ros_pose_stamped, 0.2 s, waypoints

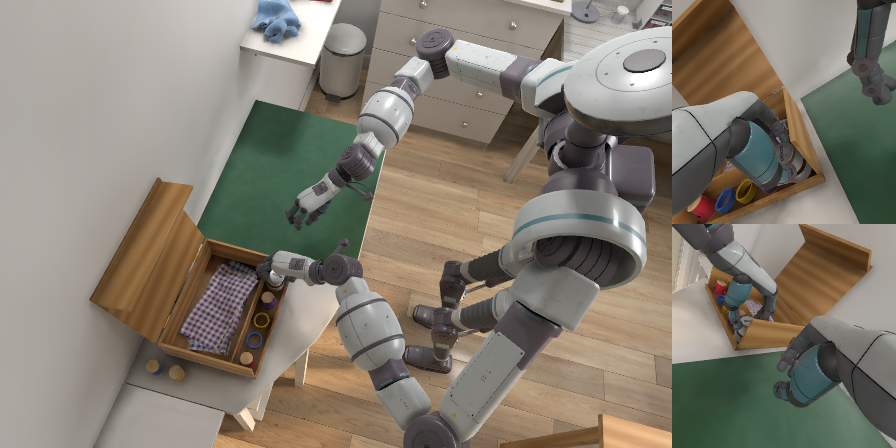R 633 75 89, 20 22 -96, 68 67 29, 17, tips 22 39 153, 30 77 155, 5 76 155. L 651 253 67, 31 2 -95, -94 -9 -31, 37, tips 21 -29 153, 30 -86 155, 6 -86 155. Base. Camera 440 741 1328, 7 -49 -87, -95 -29 9
right_pose: {position: {x: 0.6327, y: 0.0748, z: 0.0888}, orientation: {x: 0.380, y: 0.913, z: 0.139, w: 0.051}}
right_gripper: {position: 0.0172}
right_thumb: {thumb_x: 0.0216, thumb_y: 0.0392, thumb_z: 0.1530}
right_index: {index_x: 0.0300, index_y: 0.0772, index_z: 0.1550}
right_middle: {middle_x: 0.0053, middle_y: 0.0763, middle_z: 0.1546}
left_pose: {position: {x: 0.6505, y: 0.2528, z: 0.0670}, orientation: {x: -0.730, y: 0.664, z: -0.110, w: 0.116}}
left_gripper: {position: 0.0366}
left_thumb: {thumb_x: 0.0207, thumb_y: -0.0288, thumb_z: 0.1532}
left_index: {index_x: 0.0301, index_y: -0.0856, index_z: 0.1546}
left_middle: {middle_x: 0.0063, middle_y: -0.0860, middle_z: 0.1550}
base: {forward: 0.0000, left: 0.0000, turn_left: 0.000}

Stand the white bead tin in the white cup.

right_pose: {position: {x: 0.6329, y: 0.0749, z: 0.0890}, orientation: {x: 0.383, y: 0.912, z: 0.140, w: 0.050}}
right_gripper: {position: 0.0171}
right_thumb: {thumb_x: 0.0218, thumb_y: 0.0388, thumb_z: 0.1533}
right_index: {index_x: 0.0300, index_y: 0.0781, index_z: 0.1542}
right_middle: {middle_x: 0.0062, middle_y: 0.0766, middle_z: 0.1539}
left_pose: {position: {x: 0.6508, y: 0.2526, z: 0.0561}, orientation: {x: -0.729, y: 0.666, z: -0.108, w: 0.112}}
left_gripper: {position: 0.0217}
left_thumb: {thumb_x: 0.0227, thumb_y: -0.0378, thumb_z: 0.1512}
left_index: {index_x: 0.0298, index_y: -0.0798, index_z: 0.1534}
left_middle: {middle_x: 0.0063, middle_y: -0.0820, middle_z: 0.1540}
base: {forward: 0.0002, left: 0.0006, turn_left: 0.000}
